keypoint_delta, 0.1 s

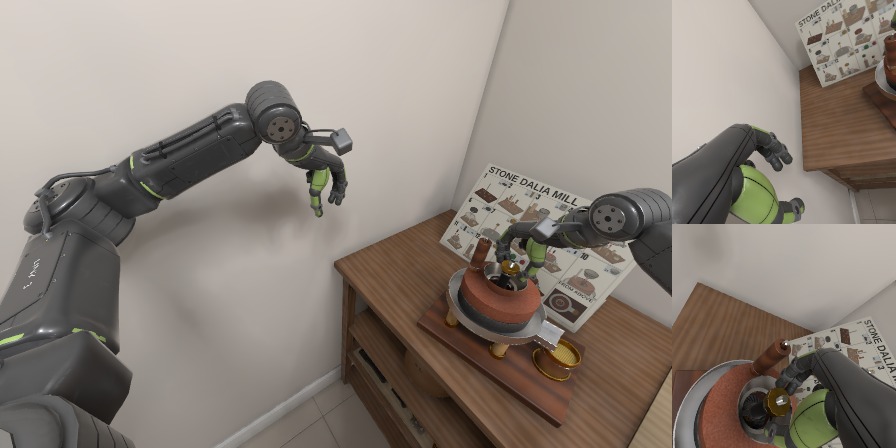R 366 402 409, 0 100 0, -15 0 99, 38, tips 15 20 125, 24 74 125, 6 73 126, -10 40 66, -21 39 60. L -18 294 477, -1 100 0, -55 -1 -84, 40, tips 15 -19 125, 24 -74 125, 6 -74 125, -10 -40 66, -22 -39 59. Base. Head 28 36. Camera 621, 0 58 81, 100 0 0

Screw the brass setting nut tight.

R500500500497500509502500489t500505500i500495500m500494500r500500501l500500500 L500500500t500500500i500500500m500500500r500500500l500500500 B500500500
